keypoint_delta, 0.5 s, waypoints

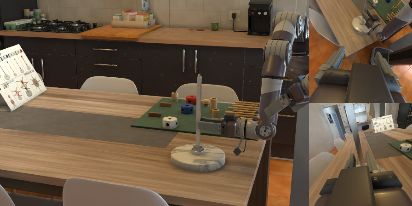R 172 557 1602, -95 -1 32, 32 0 95, 34. L 365 404 1283, -41 67 62, 84 1 54, 94. Base. Camera 1445, 0 29 96, 100 1 0

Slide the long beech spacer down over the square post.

R529479563512530564567545573 L500500500501500500501500500 B500500500
